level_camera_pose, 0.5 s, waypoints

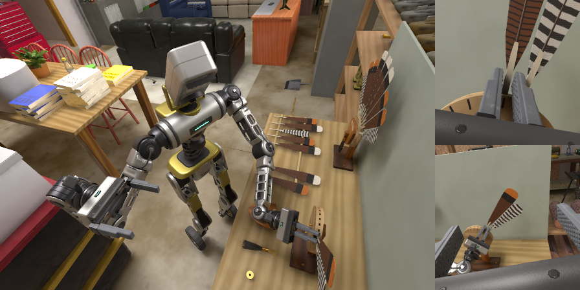R -217 427 234, 97 7 -24, -23 -11 -97, 110. L 243 729 269, 73 -36 -59, -28 63 -72, 13. Base. Camera 1015, -7 71 70, 99 10 0
R446607308597507476477489403110 L561682317573464441472563428013 B500500500

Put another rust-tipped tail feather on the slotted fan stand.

L558682318573465441472563428013
